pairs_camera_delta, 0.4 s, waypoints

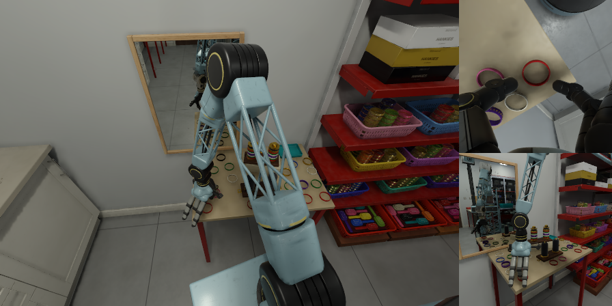R -119 258 1024, 0 72 70, -57 57 -59, 58, tips 0 -42 165, 30 125 157, 0 39 168, -30 125 157. Base. Camera 956, 0 -71 -71

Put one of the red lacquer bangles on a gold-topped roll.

position x=-1 y=+29 z=+26 rotation rx=+0.0 ry=-0.1 rz=+0.0 grip=+1 thumb thumb_x=+0 thumb_y=+0 thumb_z=+0 index index_x=+0 index_y=+0 index_z=+0 middle middle_x=+0 middle_y=+0 middle_z=+0 ring ring_x=+0 ring_y=+0 ring_z=+0 | base forward=+0 left=+0 turn_left=+0.0
